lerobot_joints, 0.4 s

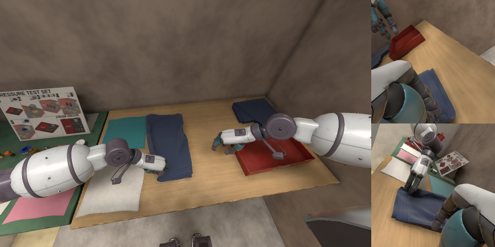R joints 63 83 -73 134 96 -31 -37, 421 -208 157, 5 20 -98, 31 93 20, 23, tips 21 27 153, 22 89 155, 9 54 92. L joints 62 61 -81 128 74 -44 -31, 391 95 41, 0 -5 -100, 1 100 -5, 0, tips 19 -51 153, 29 -60 154, 6 -62 153. Torso joints 525. Base. Camera 158 -9 695, 64 -7 -77, -12 -99 0
{"right_j1.pos": 62.9, "right_j2.pos": 83.0, "right_j3.pos": -73.3, "right_j4.pos": 133.6, "right_j5.pos": 96.5, "right_j6.pos": -30.8, "right_j7.pos": -37.3, "right_grip.pos": 20, "right_thumb_x.pos": 21.4, "right_thumb_y.pos": 27.3, "right_thumb_z.pos": 153.2, "right_index_x.pos": 22.1, "right_index_y.pos": 88.6, "right_index_z.pos": 154.8, "right_middle_x.pos": 8.7, "right_middle_y.pos": 53.9, "right_middle_z.pos": 92.4, "left_j1.pos": 61.8, "left_j2.pos": 61.0, "left_j3.pos": -81.1, "left_j4.pos": 128.2, "left_j5.pos": 74.0, "left_j6.pos": -43.7, "left_j7.pos": -31.4, "left_grip.pos": 0, "left_thumb_x.pos": 19.3, "left_thumb_y.pos": -50.6, "left_thumb_z.pos": 153.0, "left_index_x.pos": 29.0, "left_index_y.pos": -60.0, "left_index_z.pos": 154.0, "left_middle_x.pos": 6.1, "left_middle_y.pos": -61.8, "left_middle_z.pos": 153.5, "t1.pos": 524.8, "forward.pos": 0.0, "left.pos": 0.0, "turn_left.pos": 0.0}

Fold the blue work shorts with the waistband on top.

{"right_j1.pos": 62.8, "right_j2.pos": 83.0, "right_j3.pos": -73.3, "right_j4.pos": 133.6, "right_j5.pos": 96.5, "right_j6.pos": -30.8, "right_j7.pos": -37.3, "right_grip.pos": 20, "right_thumb_x.pos": 21.4, "right_thumb_y.pos": 27.4, "right_thumb_z.pos": 153.2, "right_index_x.pos": 22.0, "right_index_y.pos": 88.4, "right_index_z.pos": 154.7, "right_middle_x.pos": 8.7, "right_middle_y.pos": 54.3, "right_middle_z.pos": 92.6, "left_j1.pos": 62.5, "left_j2.pos": 61.1, "left_j3.pos": -80.4, "left_j4.pos": 129.2, "left_j5.pos": 74.5, "left_j6.pos": -44.7, "left_j7.pos": -30.4, "left_grip.pos": 0, "left_thumb_x.pos": 24.9, "left_thumb_y.pos": -80.3, "left_thumb_z.pos": 139.8, "left_index_x.pos": 28.6, "left_index_y.pos": -40.1, "left_index_z.pos": 145.1, "left_middle_x.pos": 6.6, "left_middle_y.pos": -54.7, "left_middle_z.pos": 150.0, "t1.pos": 524.9, "forward.pos": 0.2, "left.pos": 0.0, "turn_left.pos": 0.0}
